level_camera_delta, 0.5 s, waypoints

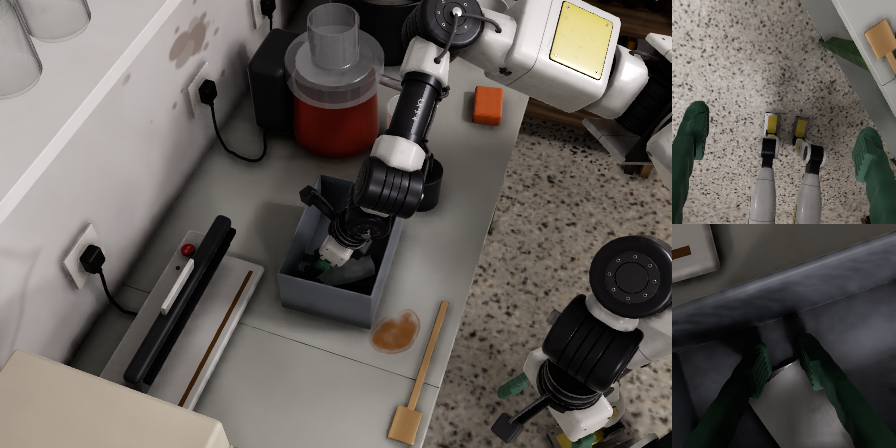R -56 1134 772, -36 91 22, 45 -3 89, 24. L 240 903 346, 0 100 0, -42 0 91, 124. Camera 1159, -2 80 61, 100 2 0

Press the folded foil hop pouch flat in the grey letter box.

R500504500500496500500 L500500500
